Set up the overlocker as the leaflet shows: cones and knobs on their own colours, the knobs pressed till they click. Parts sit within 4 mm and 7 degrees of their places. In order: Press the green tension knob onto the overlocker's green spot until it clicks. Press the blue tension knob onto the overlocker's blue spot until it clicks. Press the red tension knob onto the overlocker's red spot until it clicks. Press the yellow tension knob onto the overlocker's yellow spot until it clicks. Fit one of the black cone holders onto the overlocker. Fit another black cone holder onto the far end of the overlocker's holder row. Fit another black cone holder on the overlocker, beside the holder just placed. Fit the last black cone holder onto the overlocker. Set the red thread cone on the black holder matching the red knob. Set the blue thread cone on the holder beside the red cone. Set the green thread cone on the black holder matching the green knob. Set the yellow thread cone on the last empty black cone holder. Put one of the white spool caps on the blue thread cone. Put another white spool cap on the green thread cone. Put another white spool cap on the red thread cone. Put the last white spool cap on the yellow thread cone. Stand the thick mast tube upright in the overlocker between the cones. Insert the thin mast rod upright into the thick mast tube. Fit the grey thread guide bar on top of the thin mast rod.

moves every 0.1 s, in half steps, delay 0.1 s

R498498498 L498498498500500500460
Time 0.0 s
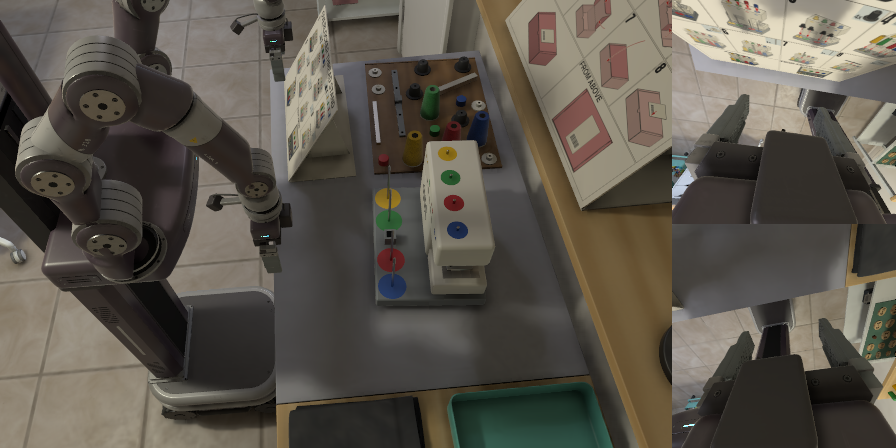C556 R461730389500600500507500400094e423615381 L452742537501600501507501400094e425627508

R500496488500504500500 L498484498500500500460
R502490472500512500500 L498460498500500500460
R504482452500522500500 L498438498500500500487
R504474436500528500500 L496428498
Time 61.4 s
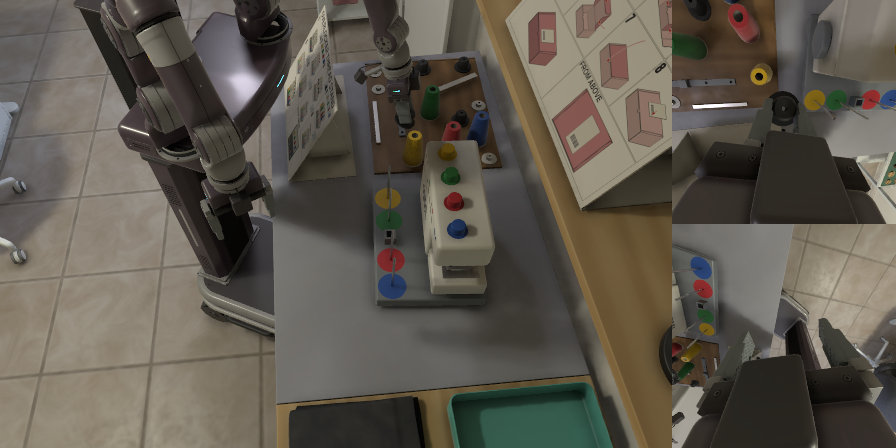C556 R448714393500600500411500454094e419609435 L533747487521597491479495402032e491630509

L483488383504516486500
L485490384500514481500
L485490384499510479500
L483492385497508480500
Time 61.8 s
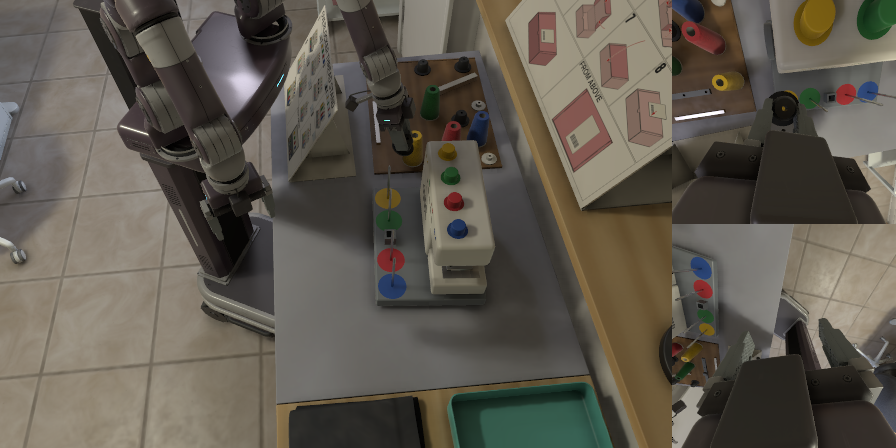C556 R448714393500600500411500454094e419609435 L530745466530595491471500404032e484633501

L486494386497508480500
L487498384496508482500
L486500382494508483500
L484502383492506484500
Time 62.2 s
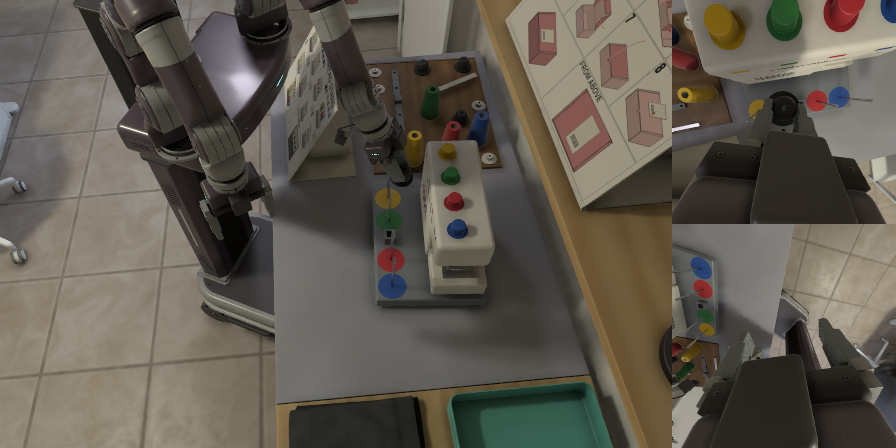C556 R448714393500600500411500454094e419609435 L527744442541590488466503406032e477641490

L483504385492506484500
L483508385491506486500
L483512385490506491500
L485520391491506493500
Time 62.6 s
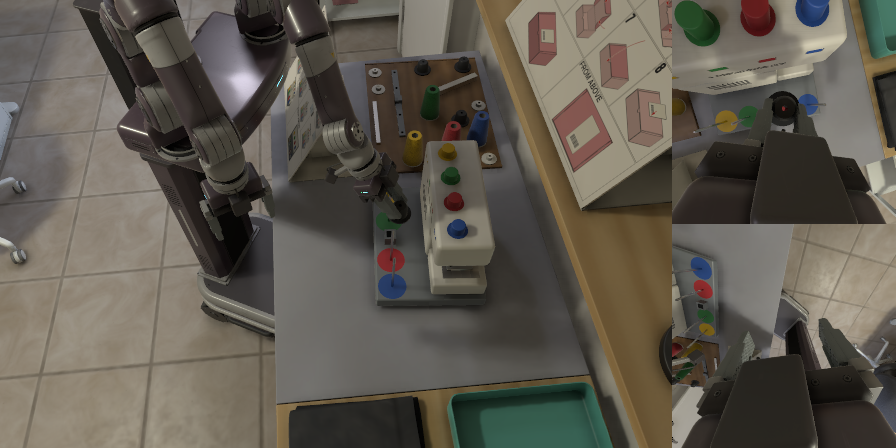C556 R448714393500600500411500454094e419609435 L524746418550585483463502407032e473651479

L485528402492508494500
L488534428
L492534460495504498500
L498526488
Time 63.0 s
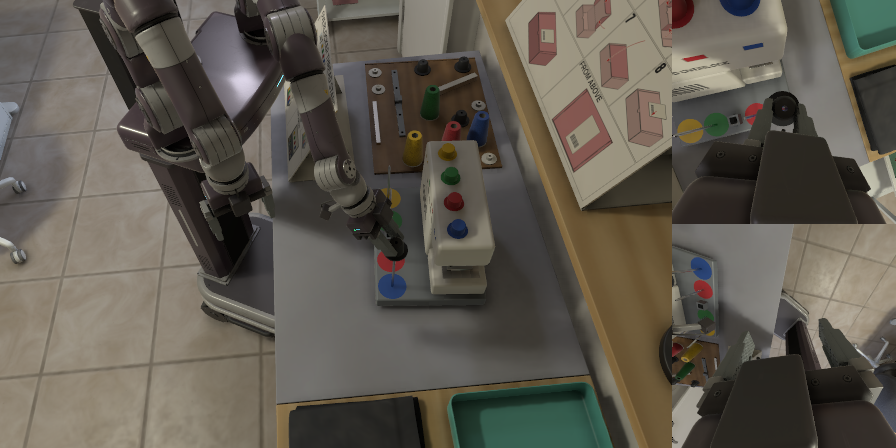C556 R448714392500600500411500454094e419609436 L521752400551583478460500408032e471665468

L497514499
hold
L499498503
hold
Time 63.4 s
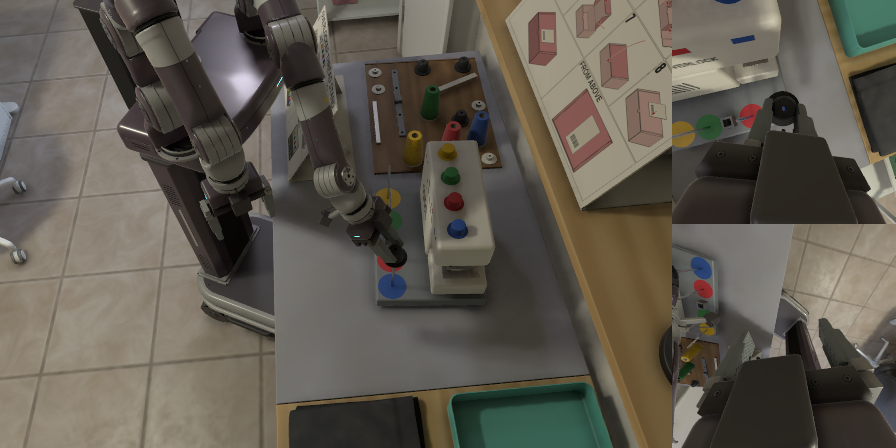C556 R448714393500600500411500454094e419609436 L521755399552582477460499409032e471669467

L499500504
L499504504
L499506504
L499508504
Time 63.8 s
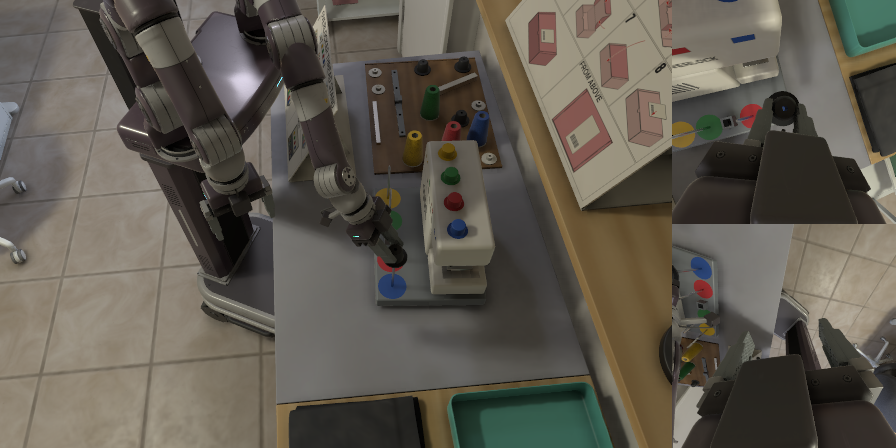C556 R448714393500600500411500454094e419609435 L521755399552582477460499409032e471669467

L499510503
L499510503
L499508503
L499510503
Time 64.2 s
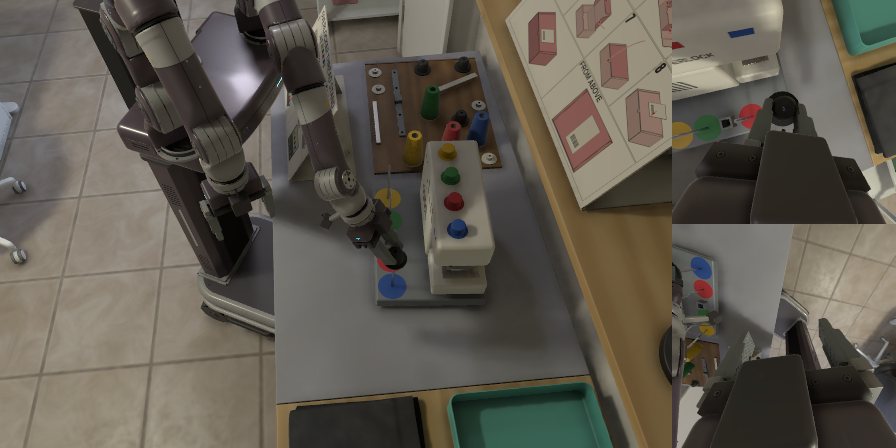C556 R448714393500600500411500454094e419609435 L521758399552582477460500409032e472671467

L499510503
L499506503
L499502503
hold
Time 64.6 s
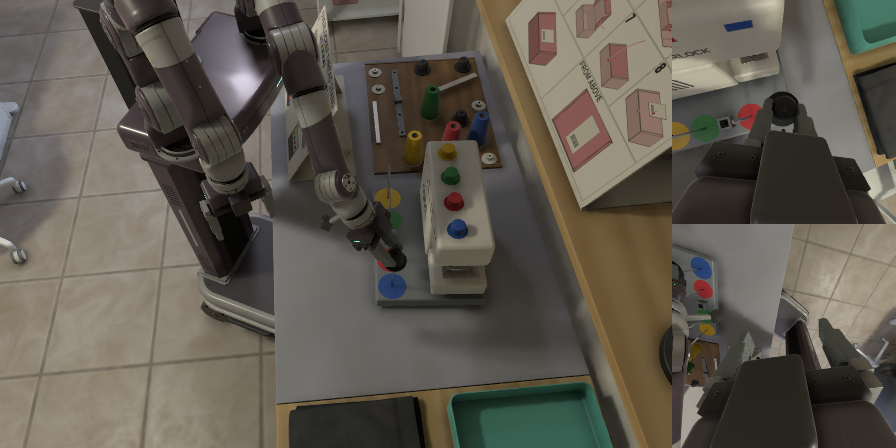C556 R448714393500600500411500454094e419609435 L521760399552582477460499409032e472673466

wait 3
L499498504
L500498506
hold
hold
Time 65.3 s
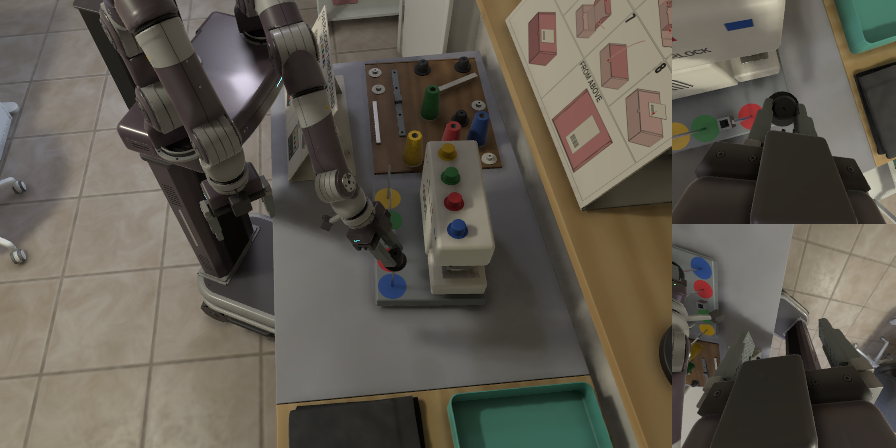C556 R448714393500600500411500454094e419609435 L521760399551582476459499409032e472673467

L499514504502500499509
L499534504
L499556504
L501566502
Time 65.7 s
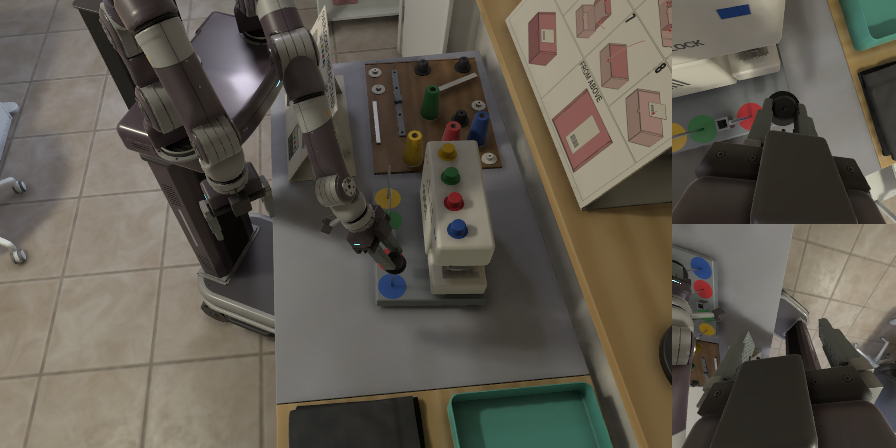C556 R448714393500600500411500454094e419609435 L521765399551583477459500409033e472675466

L501574502
L499576503
L499572504
L499564503
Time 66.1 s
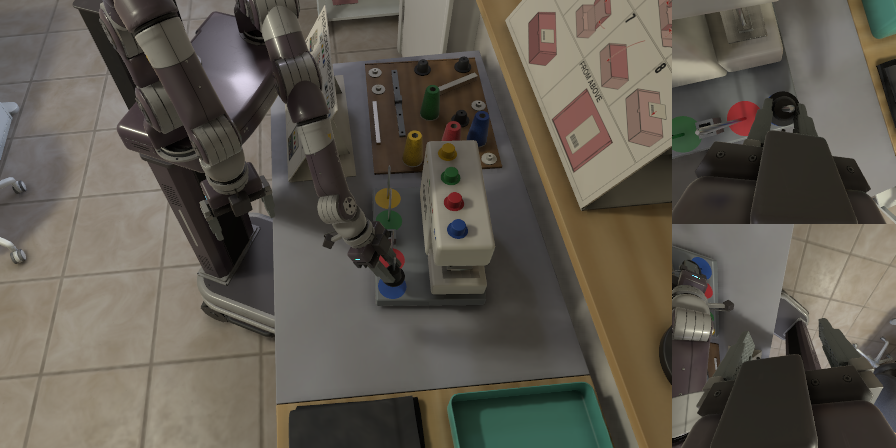C556 R448714393500600500411500454094e419609436 L521780399551583478460500409033e472689465

L499550503
L499534503
L499516503
hold
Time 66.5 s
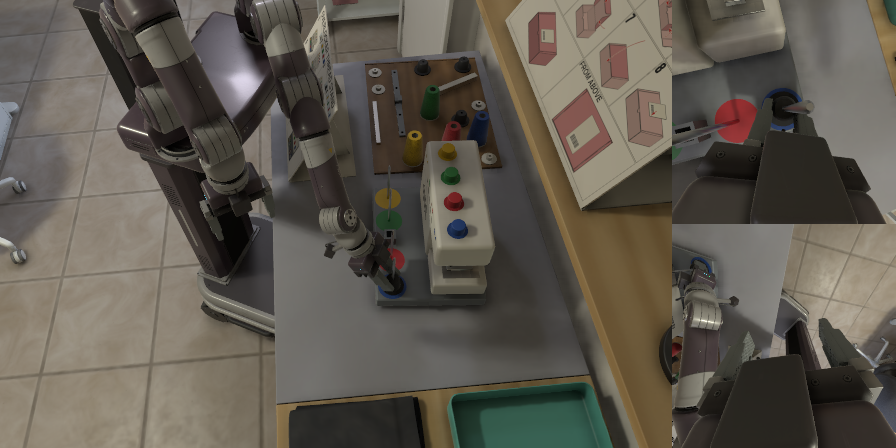C556 R448714393500600500411500454094e419609436 L521790399552583477459500409032e472700465

hold
L499498503498500501520
hold
hold
hold
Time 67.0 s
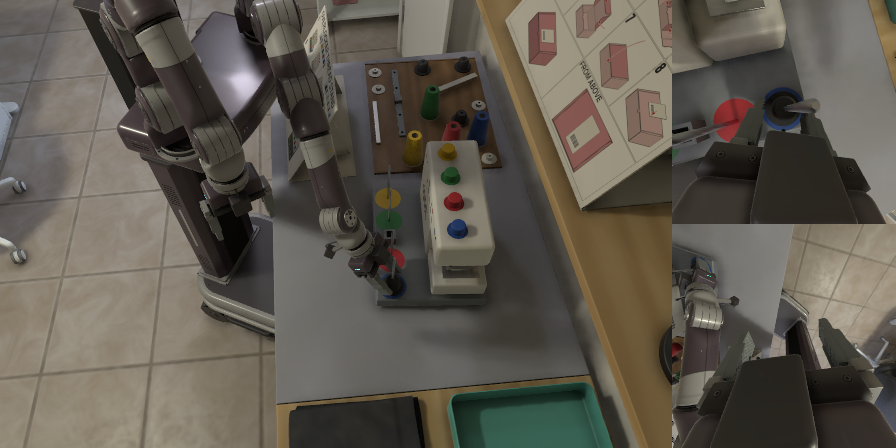C556 R448714393500600500411500454094e419609435 L521790399551583477459499409052e472701465

L497496503
Re500502500 L481484511500502500500e493468498
L461468522502506499500
L444452541504508501500
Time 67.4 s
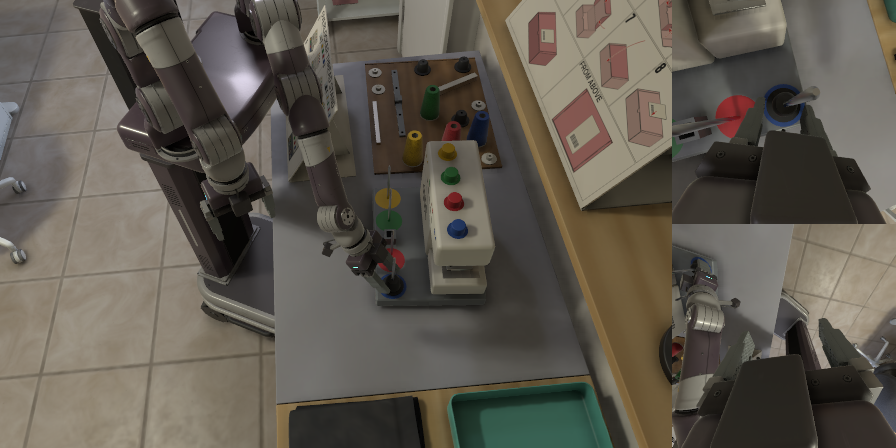C556 R448714393500600500411500454094e419609436 L519788401551583476458499409052e472698465

L436444558507508502500
L438438570510508505500
L444438581513508506500
L453438590516506509500
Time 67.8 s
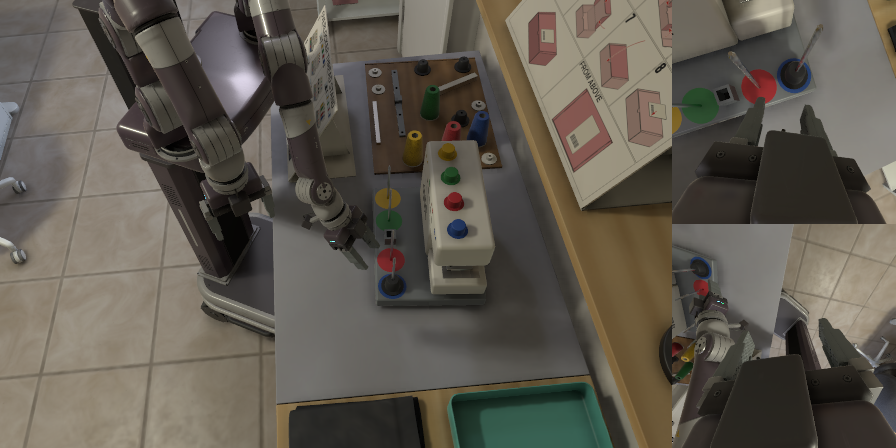C556 R448714393500600500411500454094e419610436 L506777412548585477452503412052e466680470

L466442597518502510500
L486454606522498514500
L506470614525492517500
L522482617524488521500
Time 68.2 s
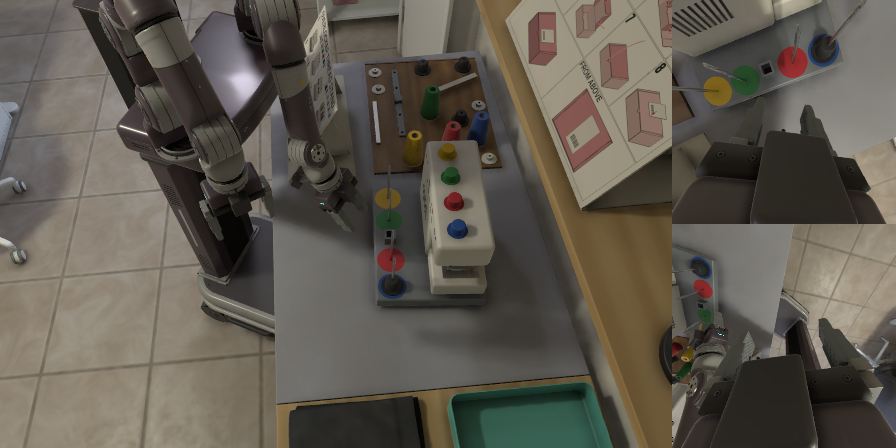C556 R448714393500600500411500454094e419610435 L501767432541590487451510414052e464661478

L529486615517484524500
L533486613509482525500
L535484613500480525500
L534482611495480523500
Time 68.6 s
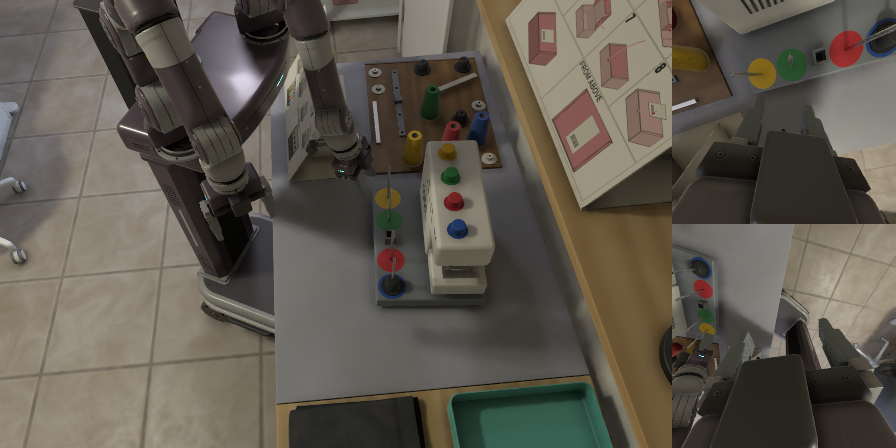C556 R448714393500600500411500454094e419610435 L507764455526597499458510410052e473649485

L534480609492478520500
L536482602491478516500
L538484597488478513500
L542486597489478504500
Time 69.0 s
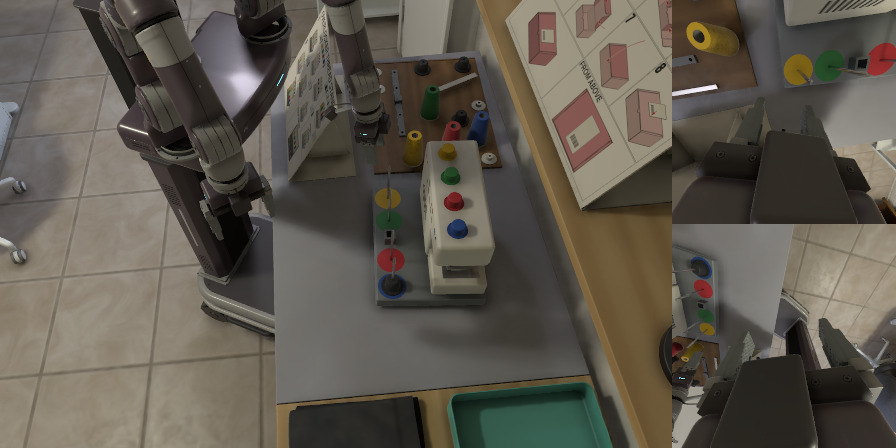C556 R448714393500600500411500454094e419610435 L515760476513599495471499404052e486640496

L548486602492476494500
L553490602495476487500
L556494605496476482500
L555498608498476482500
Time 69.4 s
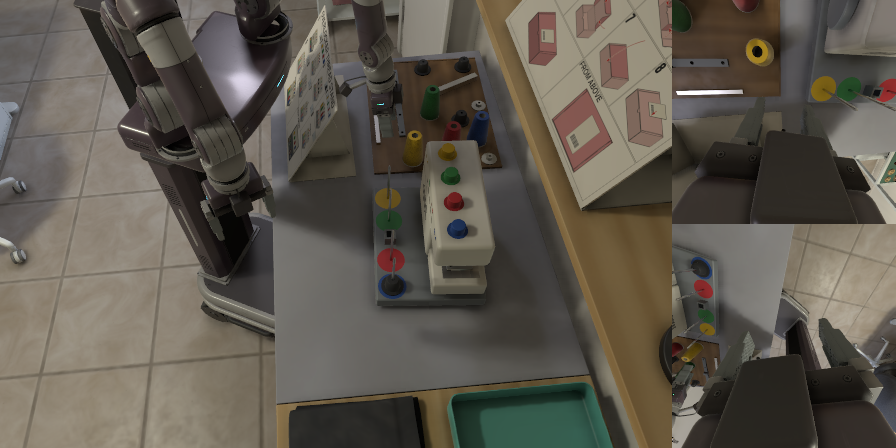C556 R448714393500600500411500454094e419610435 L525759497519598491487493401052e495636509

L555502608500476483500
L558506607504476486500
L558510607505476490500
L559512609505476490500
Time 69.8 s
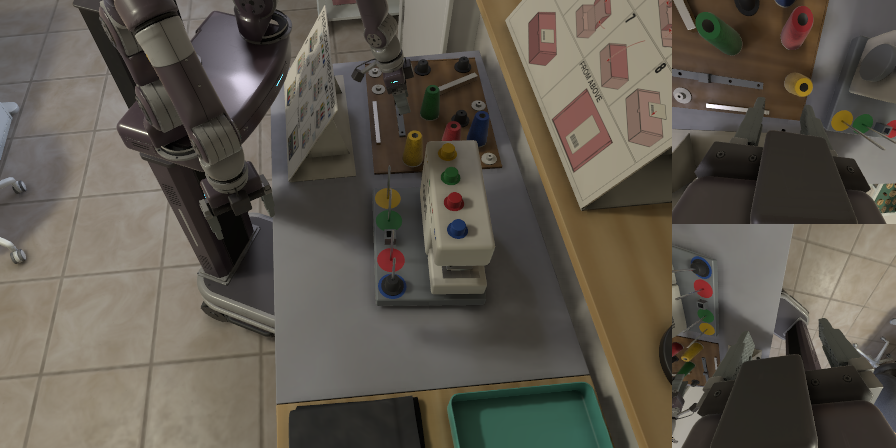C556 R448714393500600500411500454094e419610435 L537761521531595496506494400052e491643528

L558512607505478490500
L560514606504480488500
L562514605505480485500
L564514605507482485500
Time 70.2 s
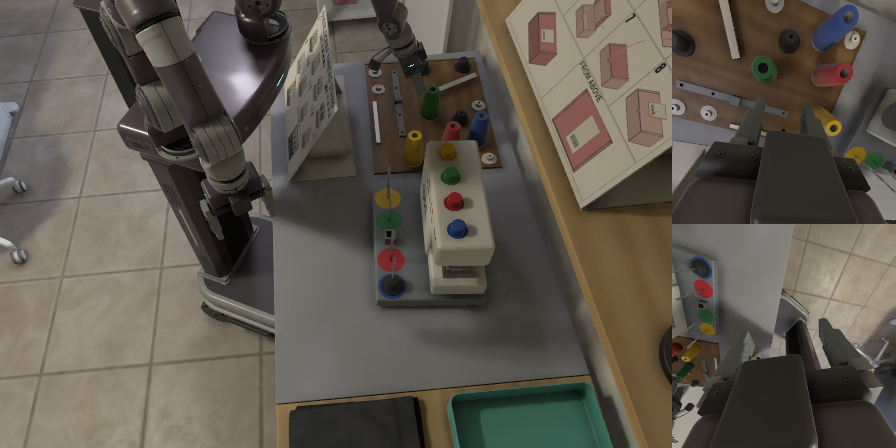C556 R448714393500600500411500454094e419610435 L548764540537593502518495402052e494648535

L565512602507484485500
L565514600508484487500
L565516602509486488500
L565516602507486489500
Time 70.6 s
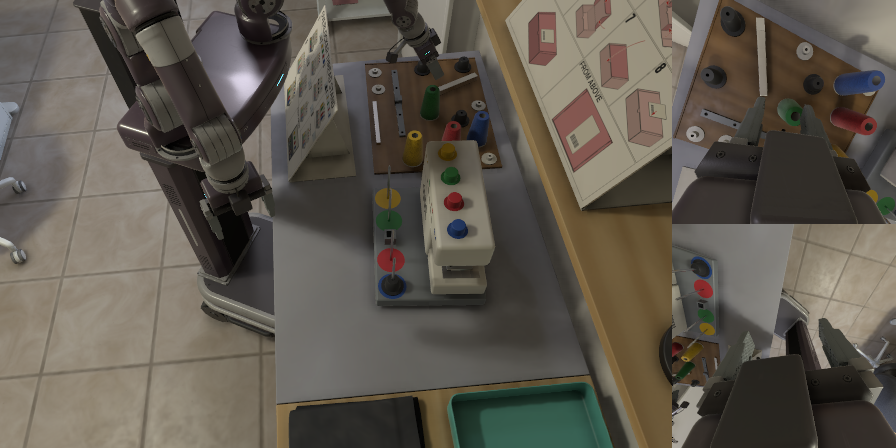C556 R448714393500600500411500454094e419610435 L561768560544589511529497404052e496658544

L564518598507488489500
L566522598507488491500
L565526596507490491500
L565530594506490492500
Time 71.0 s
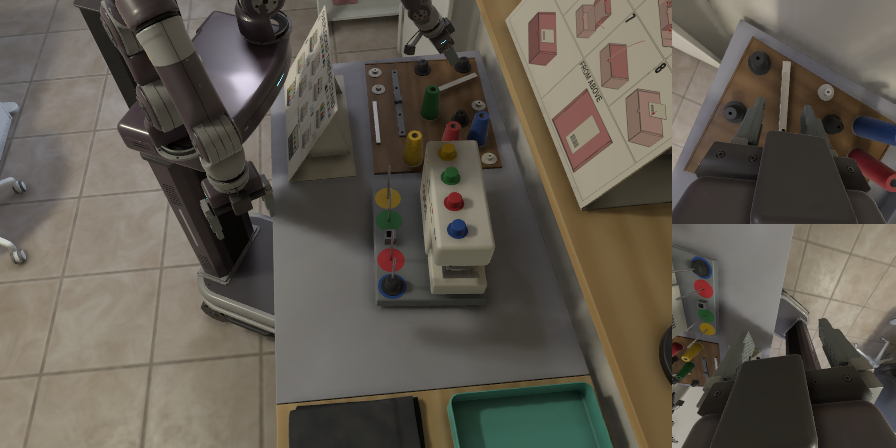C556 R448714393500600500411500454094e419610436 L576774582549585519537499407052e507671556

L561536591506492492500
L553546579504492494500
L541554564
L525550542503496497500
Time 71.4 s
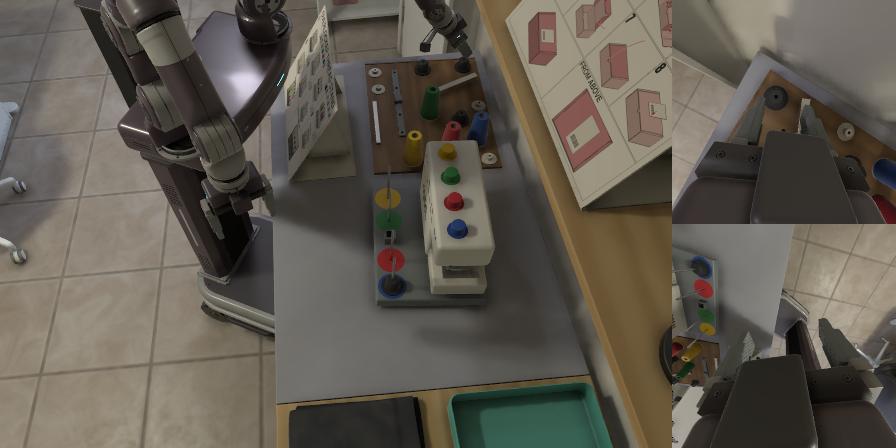C556 R448714393500600500411500454094e419610436 L586782597550584523542500409052e514680563

L511540519
L503522508
hold
hold
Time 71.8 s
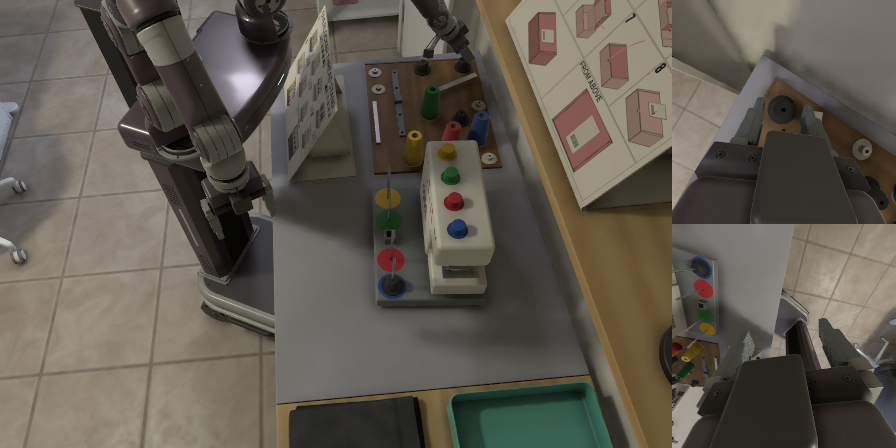C556 R448714393500600500411500454094e419610436 L589790601550583525543501410052e517691566

hold
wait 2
L499496496
hold
hold
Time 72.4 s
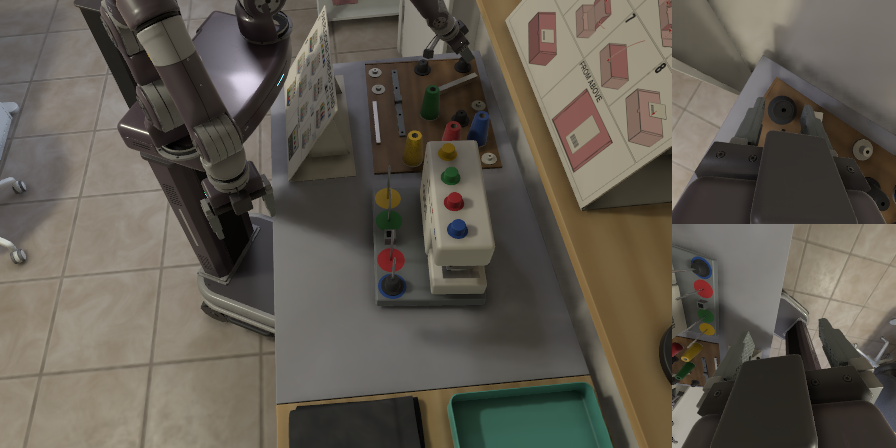C556 R448714393500600500411500454094e419610435 L589790601551583525543501410052e517691566

hold
L497510499
L497522499
Re500498500 L497528499e508520506
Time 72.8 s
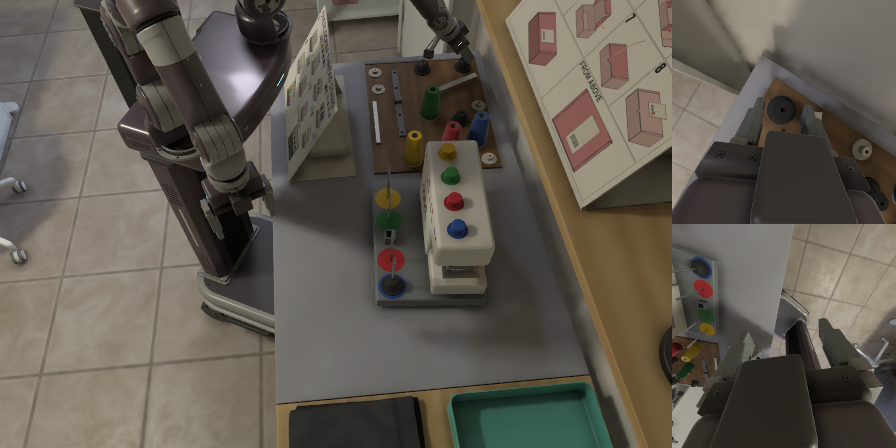C556 R448714393500600500411500454094e419610436 L589791600550583525543501410052e516694566

Re500496500 L497528499499500498500e509520507
Re502496499 L497528499e506524504
L497522499
L497512499
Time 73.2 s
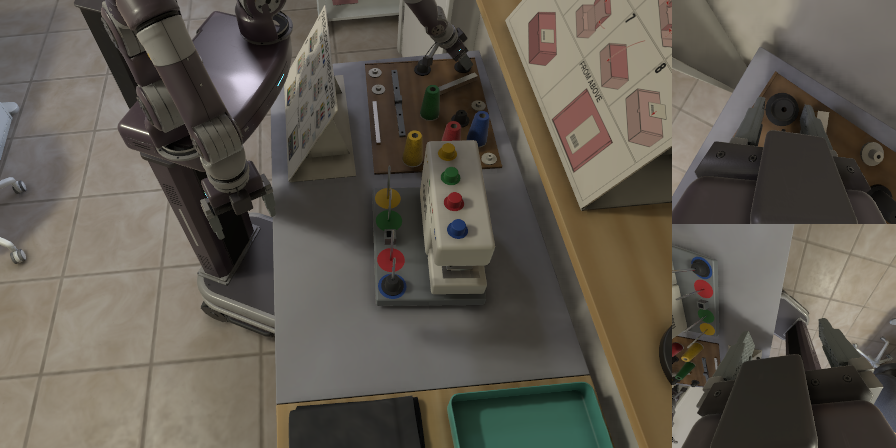C556 R448714393500600500411500454094e419609435 L589797600551583524543500410052e518697567

hold
hold
hold
L498496501500500500476
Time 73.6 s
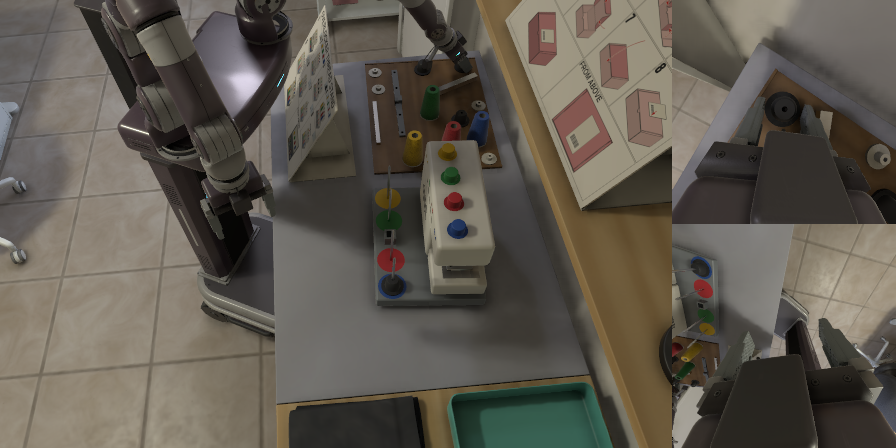C556 R448714393500600500411500454094e419609435 L589799600551582524543500410052e517700566

hold
hold
hold
L496484495500502500500
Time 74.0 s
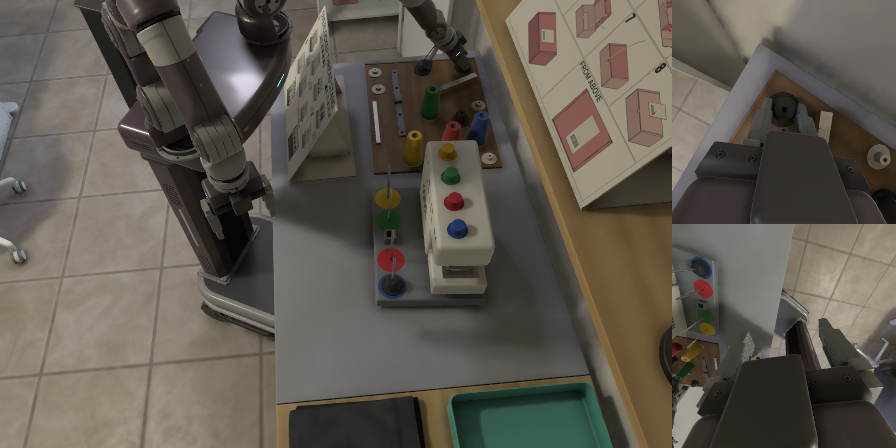C556 R448714393500600500411500454094e419609435 L589799600551583524543500410033e517700566

L496460489500502500494
L491442469500506500500
L482438436503512501500
Re501500502 L473440410503518501500e496416459
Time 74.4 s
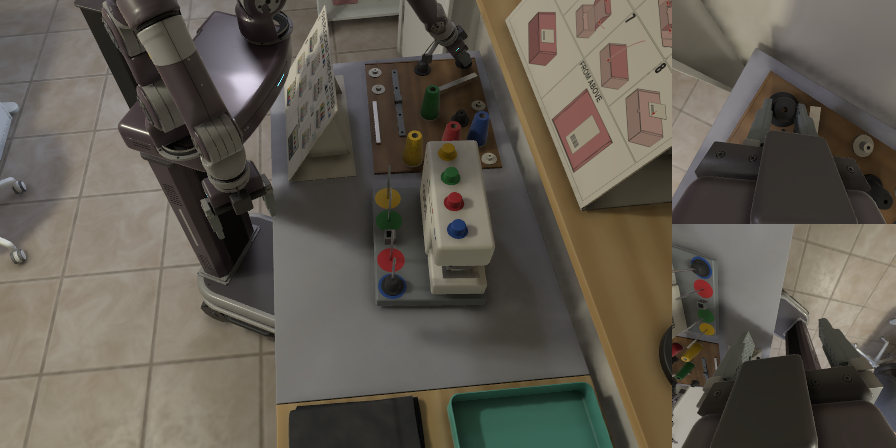C556 R448714393500600500411500454094e419609435 L588791597552582523540500408033e517692566

L468442397501520502500
L466450391499524503500
L466456391496528501500
L464458390496530501500
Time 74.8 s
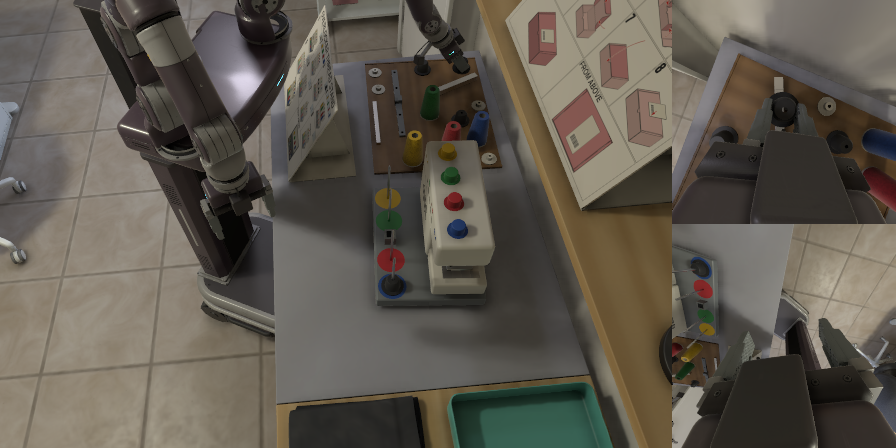C556 R448714393500600500411500454094e419609435 L581779573555583514523501403033e516671555

L460458391498532501500
L458460392498532501500
L456462392498532501500
L454462393498534501500
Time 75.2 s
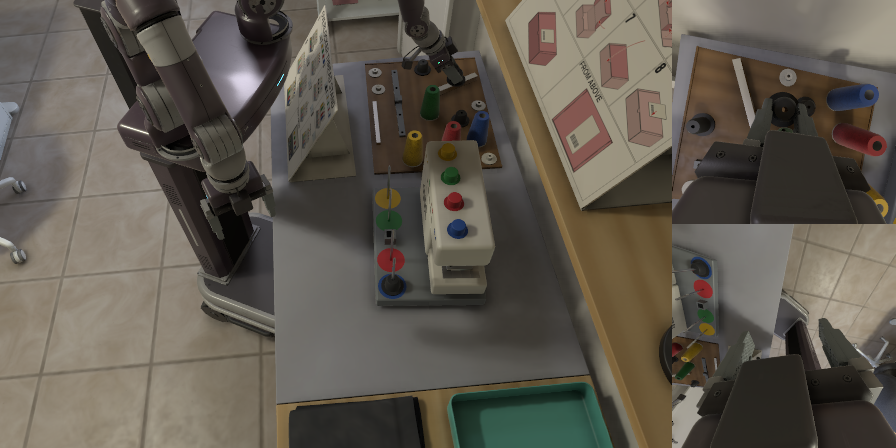C556 R448714393500600500411500454094e419609435 L574772554556583503504501400033e514662548

L452464392498536501500
L450466393498536501500
L448468393498538501500
L446468394498540501500
